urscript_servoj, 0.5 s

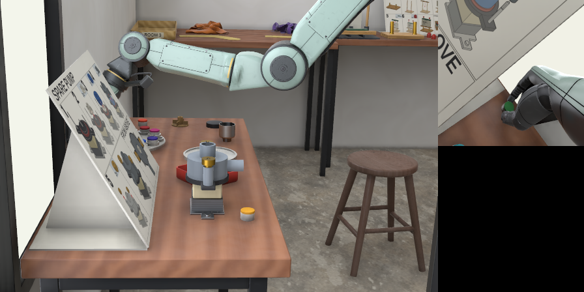R joints 5 31 69 23 -70 -39, 755 31 22, 0 0 -100, 85 53 0, 11, tips 19 34 149, 21 76 150, 8 52 89, -13 48 79. Torso joints 647. Base. Camera 331 1424 466, 9 -96 -28, -100 -10 2
servoj([0.0863, 0.5379, 1.2012, 0.3936, -1.2237, -0.6828])
rq_move(231)
set_thumb([0.019, 0.034, 0.149])
set_index([0.021, 0.076, 0.150])
set_middle([0.008, 0.052, 0.089])
set_ring([-0.013, 0.048, 0.079])
set_torso([0.647])
set_base([0.000, 0.000, 0.0000])

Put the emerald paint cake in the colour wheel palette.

servoj([0.1135, 0.5505, 1.2270, 0.4267, -1.2905, -0.7422])
rq_move(255)
set_thumb([0.021, 0.048, 0.145])
set_index([0.023, 0.065, 0.147])
set_middle([0.008, 0.052, 0.081])
set_ring([-0.013, 0.048, 0.073])
set_base([0.000, 0.000, -0.0001])
